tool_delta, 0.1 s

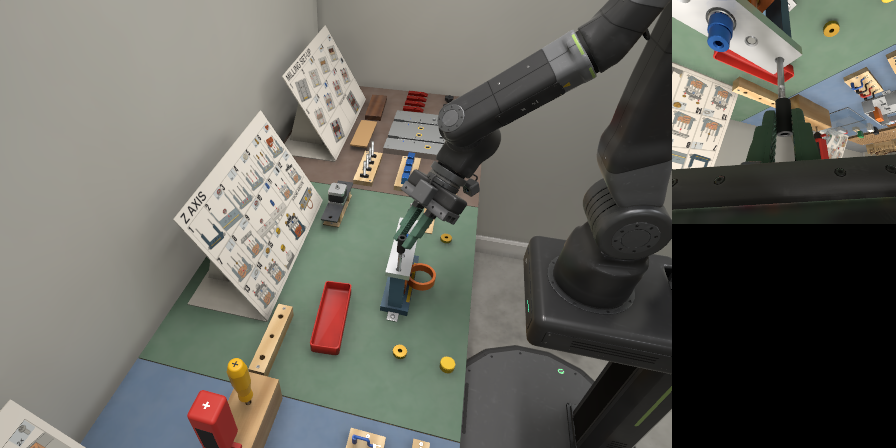R 117 601 616, -53 77 -37, 57 0 -82, 15. Base. Camera 811, -1 67 74, 100 2 0

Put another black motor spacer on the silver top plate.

R502500503500500500485 B500500500
